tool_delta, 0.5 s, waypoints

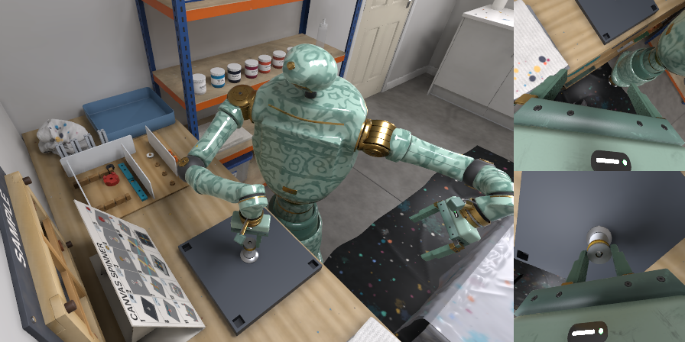R 15 829 554, 0 100 0, -99 0 12, 41. L 464 660 472, -56 83 8, 13 -1 99, 110. Base. Camera 934, 3 68 73, 100 -4 0

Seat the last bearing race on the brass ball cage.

R504498501500500500494 L500500500500500500500 B500500500
